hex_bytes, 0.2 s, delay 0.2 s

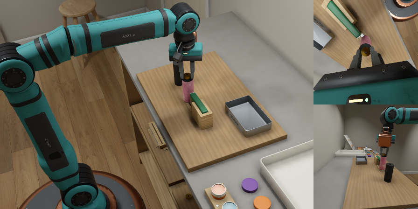R 20 884 1169, 0 100 0, -99 0 12, 26. Camera 1033, -7 65 75, 99 10 0

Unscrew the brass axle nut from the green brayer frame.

8048017FF8068022CCFFF
